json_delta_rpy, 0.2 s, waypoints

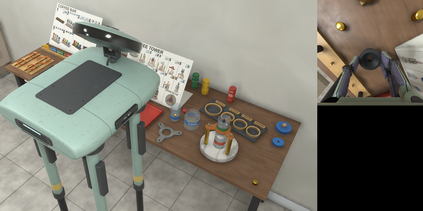R 523 391 50, 0 -1 -100, 87 -50 0, 56. Base. Camera -608 -697 1253, 63 40 -66, 55 -83 2

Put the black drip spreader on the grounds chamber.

{"arm": {"position": {"x": -0.1, "y": 0.2, "z": 2.6}, "rotation": {"roll": -0.1, "pitch": 0.1, "yaw": 0.0}, "grip": 0.41}}
